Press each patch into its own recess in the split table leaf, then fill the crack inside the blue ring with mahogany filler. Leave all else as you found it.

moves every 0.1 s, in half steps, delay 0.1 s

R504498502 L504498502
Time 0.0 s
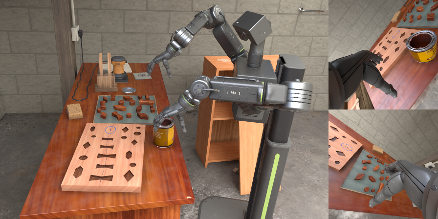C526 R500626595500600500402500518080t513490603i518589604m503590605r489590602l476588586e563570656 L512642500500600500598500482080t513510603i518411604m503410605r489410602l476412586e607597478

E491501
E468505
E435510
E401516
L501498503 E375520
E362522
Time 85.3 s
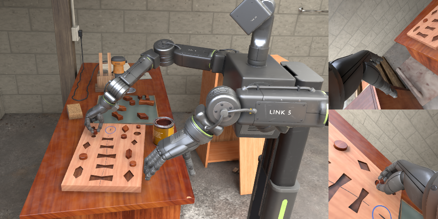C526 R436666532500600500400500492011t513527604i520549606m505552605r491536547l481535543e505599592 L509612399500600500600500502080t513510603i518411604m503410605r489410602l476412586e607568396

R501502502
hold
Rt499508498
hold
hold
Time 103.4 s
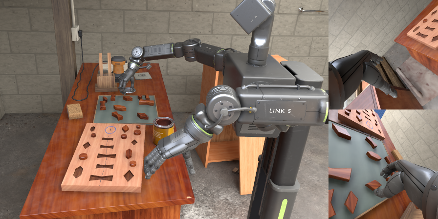C526 R458665636500600499434499425039t512513605i520565605m505566606r491534555l482532550e539606631 L509612399500600500600500502080t513510603i518411604m503410605r489410602l476412586e607567396

hold
hold
R500516500
R499532498501502502500e490504495
R499540498e487512494
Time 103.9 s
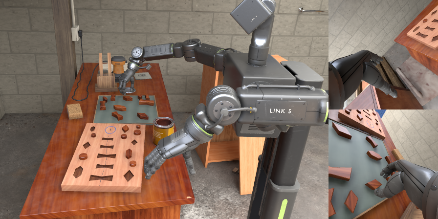C526 R458668636500600500434500425039t512513605i520565605m505566606r491534555l482532550e538606631 L509612399500600500600500502080t513510603i518411604m503410605r489410602l476412586e607567396

R502532499
R503522501
R502512499
R502506499
hold
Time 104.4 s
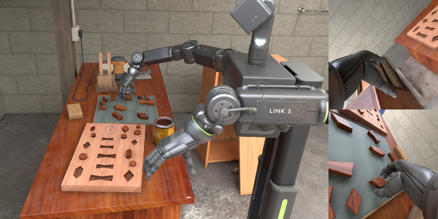C526 R458673636499600500433500426039t512513605i520565605m505566606r491534555l482532550e537608630 L509612399500600500600500502080t513510603i518411604m503410605r489410602l476412586e607567396

hold
Rt500503500i500497500m500497500
Rt500505500i500495500m500495500
Rt500505500i500495500m500495500
Rt500505500i500495500m500494500
Rt500504500i500495500m500494500
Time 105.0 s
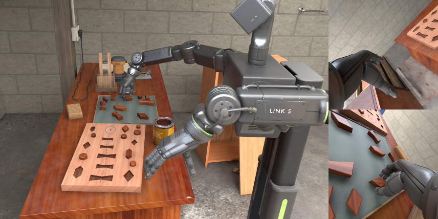C526 R458673636499600500433500426029t513518605i520560605m505560606r491534555l482532550e537608630 L509612399500600500600500502080t513510603i518411604m503410605r489410602l476412586e607567396

Rt500504500i500494500m500494500
Rt500505500i500494500m500494500
Rt500502499i499499499m500499499
Rt501508498i499498499m500498498r500500499l500500499
Rt501513497i499496499m500496498r500500497l501500498
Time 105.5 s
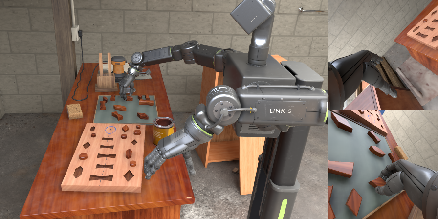C526 R458673636499600500433500426023t513520605i520556605m505556605r491534555l482533550e537608630 L509612399500600500600500502080t513510603i518411604m503410605r489410602l476412586e607567396

R502496499t501512497i499495499m500495498
R504480499i499494498m500494498l501501498
R502458495r500500498l501500498
R499436477500506500500r500500498
R493426454500514500500r500500498l500500498
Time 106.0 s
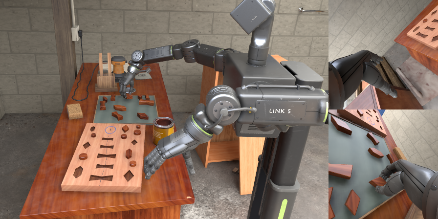C526 R458669636499600500433500426022t513521604i520556605m506556605r491534552l483533547e538607631 L509612399500600500600500502080t513510603i518411604m503410605r489410602l476412586e607567396

R485442420500526500500
R479468395500534500500i500495499r500500498l500500498e520472510 Le496500499
R476490379498538501500e507476502
R474498374498540501500e487476494
R476498373498540501500r500501498l500501499e479476488
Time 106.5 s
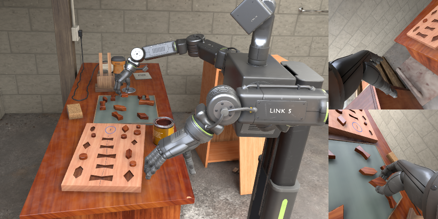C526 R454661617500600501419501442022t513521604i520556605m506556605r492534549l482533545e543600633 L509612399500600500600500502080t513510603i518411604m503410605r489410602l476412586e607567396

R476498373498540501500e466474480
R476498373498540501500e454470471
R476498373498540501500e442466461
R476498373499540503500r500501499l500501499
R476498375499542503500
